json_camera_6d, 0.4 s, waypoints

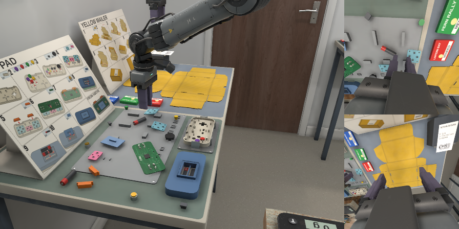R -60 -387 1241, 0 89 45, 24 -44 87, 94. L -90 -37 997, 0 89 45, 38 -42 83, 23. Base. Camera 470, 0 -89 -45
{"right": {"position": [-0.060, -0.387, 1.241], "rotation": [-0.972, -0.109, 0.209, 0.236, -0.437, 0.868], "gripper": 0.094}, "left": {"position": [-0.090, -0.037, 0.997], "rotation": [-0.925, -0.172, 0.339, 0.380, -0.417, 0.825], "gripper": 0.023}, "base": [0.000, 0.000, 0.000]}

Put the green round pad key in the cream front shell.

{"right": {"position": [-0.060, -0.387, 1.241], "rotation": [-0.972, -0.108, 0.210, 0.236, -0.436, 0.868], "gripper": 0.094}, "left": {"position": [-0.158, -0.061, 1.055], "rotation": [-0.969, -0.110, 0.222, 0.248, -0.437, 0.865], "gripper": 0.023}, "base": [0.000, 0.000, 0.000]}
